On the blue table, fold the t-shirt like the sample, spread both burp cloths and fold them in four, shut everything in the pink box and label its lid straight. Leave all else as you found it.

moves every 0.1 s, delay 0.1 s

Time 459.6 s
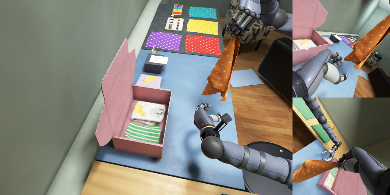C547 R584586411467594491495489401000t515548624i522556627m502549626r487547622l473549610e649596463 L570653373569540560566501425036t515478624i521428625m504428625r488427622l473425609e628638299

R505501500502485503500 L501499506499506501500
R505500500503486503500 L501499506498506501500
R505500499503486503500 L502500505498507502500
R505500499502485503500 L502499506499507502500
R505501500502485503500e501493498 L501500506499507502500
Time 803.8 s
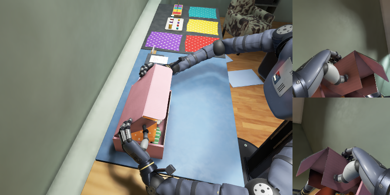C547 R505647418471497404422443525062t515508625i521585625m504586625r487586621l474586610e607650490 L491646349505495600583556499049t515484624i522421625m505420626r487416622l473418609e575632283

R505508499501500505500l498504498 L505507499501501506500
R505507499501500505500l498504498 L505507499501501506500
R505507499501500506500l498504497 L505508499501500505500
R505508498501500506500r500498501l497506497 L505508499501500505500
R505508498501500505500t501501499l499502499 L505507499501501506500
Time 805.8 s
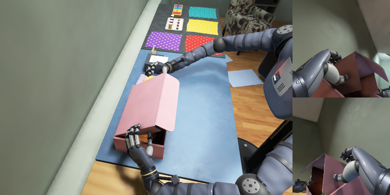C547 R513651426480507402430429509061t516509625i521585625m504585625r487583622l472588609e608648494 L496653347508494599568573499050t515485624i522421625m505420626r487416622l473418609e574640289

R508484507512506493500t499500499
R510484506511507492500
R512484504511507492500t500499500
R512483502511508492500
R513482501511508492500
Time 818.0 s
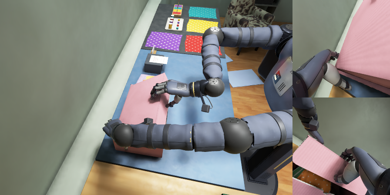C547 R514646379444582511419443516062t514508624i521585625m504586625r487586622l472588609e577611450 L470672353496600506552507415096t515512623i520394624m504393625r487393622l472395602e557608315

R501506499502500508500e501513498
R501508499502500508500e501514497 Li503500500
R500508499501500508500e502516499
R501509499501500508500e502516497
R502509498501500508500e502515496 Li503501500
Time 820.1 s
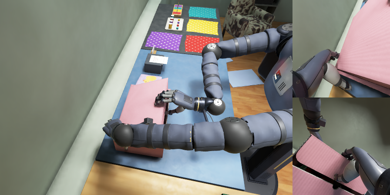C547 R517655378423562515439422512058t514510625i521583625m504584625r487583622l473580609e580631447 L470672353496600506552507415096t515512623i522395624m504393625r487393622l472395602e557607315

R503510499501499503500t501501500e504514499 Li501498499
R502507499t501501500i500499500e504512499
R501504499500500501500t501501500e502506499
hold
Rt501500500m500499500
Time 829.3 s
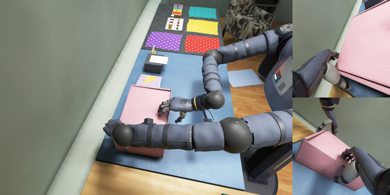C547 R525671376463593507409462517070t514504624i521589625m504589625r487588622l473586609e584640447 L471673353496600506552507415096t515512623i521392623m504393625r487393622l472395602e557608315

hold
R501495502 L499493499
R503479504e494483505 L496477498
R504469507m500501500r500501500l501502500e492477509 L495467496i500498499
R505476511500500502500t501500500e496485512 L497472495501500500500i500501500
R506488516501500504500 L500483494501500500500
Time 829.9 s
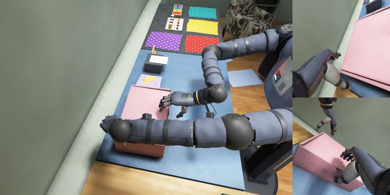C547 R526662378462592507409462517070t514504624i521589625m504589626r487589622l473588609e582634449 L469663352496600506551507415096t515512623i522393624m504393625r487393622l472395602e557604316

R506494522501500506500r500501500l499503499 L500488493502500501500i499500500
R507496527501500506500 L502490492502500501500
R509496533501500506500 L504490493502500501500i500497499
R511497537501500506500e510498537 L505491492
R511498540501500506500l500499500e512495539 L505492492501500501500
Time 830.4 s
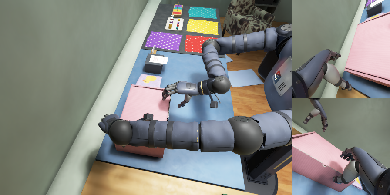C547 R530659393453588509414452517070t515504624i521589625m504589626r487590622l473591608e584634463 L470657348495599509551510415096t515512623i521395625m504393625r487393622l472395602e559600311

R511497542502500506500 L506493492502500501500
R512498544502500505500l500499501 L507495491502500501500
R512499546501500505500e524497543 L507495491502500501500e507497481
R512500547501500506500e528495543 L508496491502500501500
R512499546501501506500l500501500e531495541 L508497491502500501500
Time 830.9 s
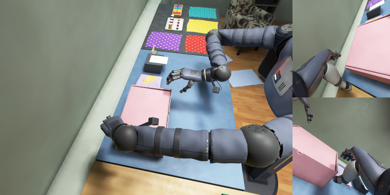C547 R535657417443582510420442515070t515504624i521589625m504589626r487590622l473590609e594632486 L473654343493599512551514415096t515512623i521395624m504393625r487393622l472395602e562596302

R513500544501500506500e534495538 L508497491502500501500
R512500542501500506500e536494536 L508498491502500501500
R511501541501500505500e537494532 L509499490502500501500
R510501539501500505500e537493528 L509499490502501501500
R509503538501500506500e537493524 L509500490503501501500
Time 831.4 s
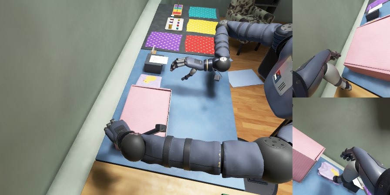C547 R541657440435575512427433514070t515504624i521589625m504589626r487590622l473590609e613629507 L478653338491598516551518416096t515512623i521395624m504393625r487393622l472395602e566595293

R508504537502501506500 L509500490503501502500
R508506537501500505500 L510501489503501502500
R507506538501500505500 L511501488503502501500
R506508538501501505500 L512501488503502501500
R506509538501500505500 L513501488503501502500
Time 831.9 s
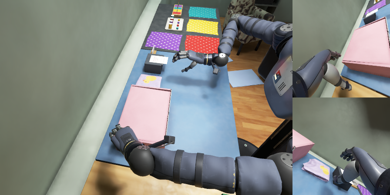C547 R545659461427567514434426513070t515504624i521589625m504589626r487590622l473590609e634625518 L483653333488597521548524416096t515512623i521395624m504393625r487393622l472395602e572596284

R506510538501500505500e530491508 L513502487503501502500
R506511538501500505500e526491506 L514502487504502501500
R504511538501500506500 L515503487504502501500
R504513538501500505500 L515504487503501502500
R505513538501501505500 L515504487503501502500
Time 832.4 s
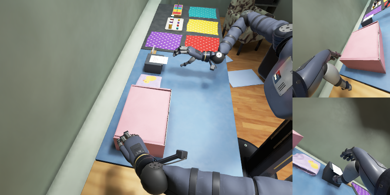C547 R548665481421559515442419511070t515504624i521589625m504589626r487590622l473590609e650621523 L490654326486595528545531416096t515512623i521395624m504393625r487393622l472395602e579599275

R504511532501501505500 L513503489503502501500
R502506516 L507502494
hold
R500500500
hold
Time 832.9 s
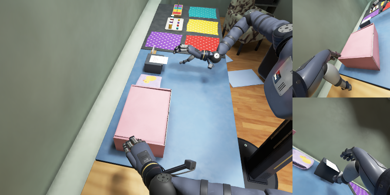C547 R549669492418555516446416511070t515504624i521589625m504589626r487590622l473590609e655621523 L495655323485594531543534416096t515512623i521395624m504393625r487393622l472395602e584601269

hold
Ri501502501
Rt500495500i501507501m501504500r500490499l500497501
Rt500489500i502509500m501510500r501466486l503473500
Rt500486499i502513498m502514500r502453462l507451482
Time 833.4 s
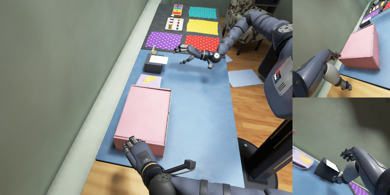C547 R549669492418555516446416511077t515501624i522595626m504592626r487583621l473588610e655621524 L495655323485594531543534416096t515512623i521395624m504393625r487393622l472395602e584601270

R500500500t500489498m502512499r503465450l506455458
Ri501506499r502486465l504480454
Rm500503500l500499471
Rt500499500l500502492
Rr500500498l500500498
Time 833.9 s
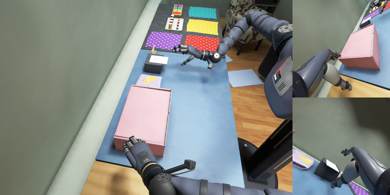C547 R549669492418555516446416511096t515488623i524606624m506606625r490540570l479539562e655621524 L495655323485594531543534416096t515512623i521395624m504393625r487393622l472395602e584601270

Rr500501496l500500498
Rl500500498
Rr500500498
Rl500500499
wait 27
R497502502t500502501i500498501m500498500
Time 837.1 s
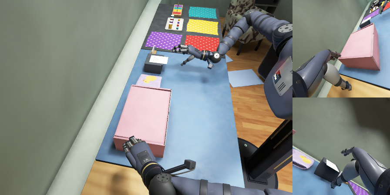C547 R549669492418555516446416511096t515487623i524606624m506606625r490540566l479539559e655621524 L495655323485594531543534416096t515512623i521395624m504393625r487393622l472395602e584601270

R494505504500500501500t500510502i500490501m500490500
R493507504t500511501i500489501m500488500
R493506504500500501500t500513501i500488500m500488500
R493505504500500502500t500511500i500489500m500488500
R493505504t500511500i500489500m500488500
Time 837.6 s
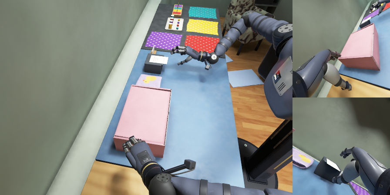C547 R546671494417554516447416511075t515501625i523592625m506592625r490540566l479539559e653622523 L495655323485594531543534416096t515512623i521395624m504393625r487393622l472395602e584601270

R493506504501500501500t500511500i500489500m500488500
R492505503501500501500t500510500i500489500m500488500
R492504503500500501500t500510500i500488500m500488500
R492504503500500501500t500509500i500488500m500488500
R493504503500500502500t500510500i500494500m500495500
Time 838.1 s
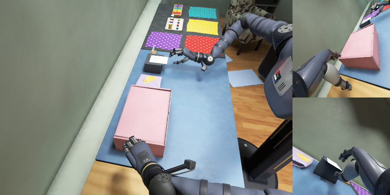C547 R541674496416552517449414510040t515518625i524573626m506573626r490540566l479539559e649625522 L495655323485594531543534416096t515512623i521395624m504393625r487393622l472395602e584601270

R492504503t500502500e491502498
R492504502t501509498i500493499m500494498r500500499l500500499e490501498
R491503502t500504500i500498500m500497500r499500500l500500501
R492504502t501511498i500495499m500496499r500500499l500500499
R491503502t501520494i499491497m500491497r500500497l500501498
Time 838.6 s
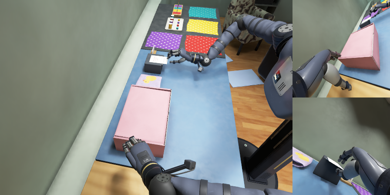C547 R537676497415550517451414510022t515528624i524565625m506565625r490540566l479539559e645626521 L495655323485594531543534416096t515512623i521395624m504393625r487393622l472395602e584601270

R491503502t499498500i500502500m500501500r500501500l501500500
R491502502r500500501l500500501
R491502502t499487504r500500502
R491503502l500500501
R491502502t500499500
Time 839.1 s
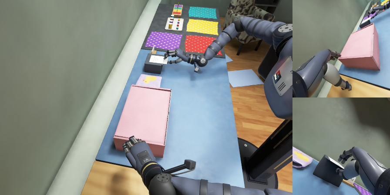C547 R532678498415550517451414510024t515527625i524566625m506566625r490540566l478539559e641628520 L495655323485594531543534416096t515512623i521395624m504393625r487393622l472395602e584601270

R492502502
R495501501
R498500500
hold
hold
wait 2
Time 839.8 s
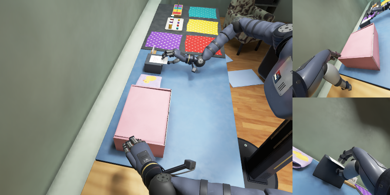C547 R529678499415550517451414510024t515527624i524567625m506566625r490540566l479539560e639629519 L495655323485594531543534416096t515512623i521395624m504393625r487393622l472395602e584601270

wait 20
Rt500502500i500498500m500498500
Rt500504500i500496500m500496500
Rt500504500i500496500
Rt500504500i500496500m500496500
Rt500504500i500496500m500496500
Ri500495500m500496500
Rt500504500i500495500m500496500
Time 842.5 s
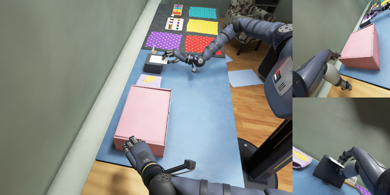C547 R529678499415550517451414510013t515533624i524561625m506560625r490540566l479539560e639629519 L495655323485594531543534416096t515512623i521395624m504393625r487393622l472395602e584601270

Rt500504500i500495500m500496500
Rt500504500i500499500m500496500
Rt500504500m500501500
Rt500501499i500498499m500499499
Rt501505498i499494498m500496498r500500499l500500499
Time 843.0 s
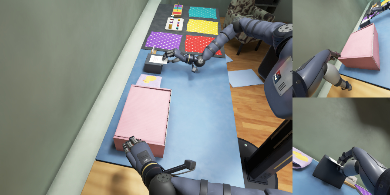C547 R529678499415550517451413510004t515538624i524557626m506557626r490540566l479539560e639629519 L495655323485594531543534416096t515512623i521395624m504393625r487393622l472395602e584601270

Rt501509496i498491497m500492497r500500497l501500497
Rt501511496i498491497
Rr500500497l501501497
Rm499493497r500500497l501500497
Rt501509497r500500497l500500498
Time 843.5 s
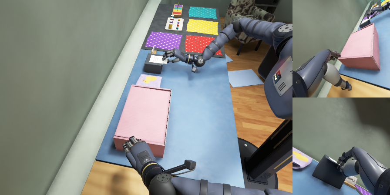C547 R529678499415550517451413510000t515540623i524555625m506556625r490540563l479539557e639629519 L495655323485594531543534416096t515512623i521395624m504393625r487393622l472395602e584601270

Rr500500497l500500498
Rr500500497l500500498
hold
Rr500501498l500501498
hold
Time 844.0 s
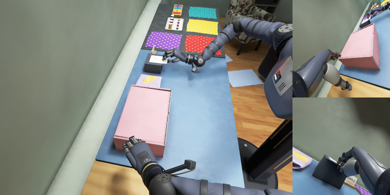C547 R529678499415550517451413510000t515540623i524555625m506556625r490540558l479540553e639629519 L495655323485594531543534416096t515512623i521395624m504393625r487393622l472395602e584601270

hold
R500500501m500493496r499501499l500501499
R500498501
R500497501500500499500
R500496500t500508497i499495498m500495498r500502499
R499495500500501499500t500504499i500498499m500498500r500502500
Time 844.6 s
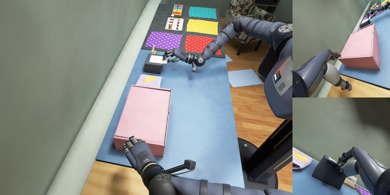C547 R529677499415551517450414510000t516540623i523554625m506554624r490541557l478541551e639629519 L495655323485594531543534416096t515512623i521395624m504393625r487393622l472395602e584601270

R499495501t499503499i500499500m500500501r500500502l501500502
R499494501500500499500
R499495501r500499503l500499503
R499495501t500506498i499498499m500499499
R499495501500500500500t500508498
